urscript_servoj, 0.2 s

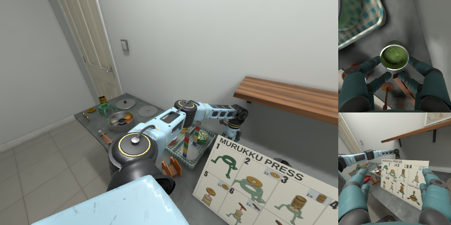R joints -22 51 42 136 130 -64 60, 360 -199 1148, 34 93 -15, 89 -37 -26, 112, tips 19 -66 131, 19 66 131, -19 66 131, -19 -66 131. L joints 77 41 -88 53 -88 78 10, 588 338 844, 0 -11 -99, 100 -1 0, 50, tips 18 32 131, 19 -34 131, -19 -15 128, -19 15 128. Torso joints 684. Base. Head 66 36. Camera 88 80 1400, 32 74 -59, 92 -40 0
servoj([-0.3810, 0.8819, 0.7294, 2.3783, 2.2658, -1.1240, 1.0445]) # right
rq_move(0) # right
set_thumb([0.019, -0.066, 0.131]) # right
set_index([0.019, 0.066, 0.131]) # right
set_middle([-0.019, 0.066, 0.131]) # right
set_ring([-0.019, -0.066, 0.131]) # right
servoj([1.3443, 0.7223, -1.5295, 0.9287, -1.5370, 1.3609, 0.1785]) # left
rq_move(141) # left
set_thumb([0.018, 0.032, 0.131]) # left
set_index([0.019, -0.034, 0.131]) # left
set_middle([-0.019, -0.015, 0.128]) # left
set_ring([-0.019, 0.015, 0.128]) # left
set_torso([0.684])
set_base([0.000, 0.000, 0.0000])
set_head([1.1575, 0.6322])

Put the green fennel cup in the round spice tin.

servoj([1.3471, 0.7263, -1.5292, 0.9345, -1.5372, 1.3640, 0.1807]) # left
rq_move(175) # left
set_thumb([0.018, 0.026, 0.130]) # left
set_index([0.019, -0.024, 0.130]) # left
set_middle([-0.019, -0.024, 0.130]) # left
set_ring([-0.019, 0.024, 0.130]) # left
set_base([0.000, 0.000, -0.0002])
set_head([1.1559, 0.6323])
